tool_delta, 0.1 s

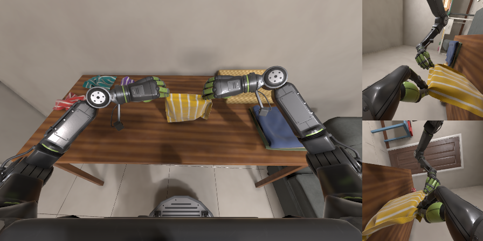R 103 355 403, -52 68 51, -84 -32 -44, 0, tips 14 42 124, 22 51 126, 4 49 126, -13 47 122, -28 49 109. L -65 346 404, 52 55 65, -83 51 23, 0, tips 16 -40 125, 21 -53 127, 9 -52 126, -13 -47 122, -28 -49 110. Base. Head 0 52. Camera 1351, 0 79 62, 100 0 0

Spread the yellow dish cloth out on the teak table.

R524502504499502501501t508542472i495472485m500486492r500500500l500500500 L523506499500502499500t506454471i497529485m496513492r500499500l500500500 B500500500 E501500
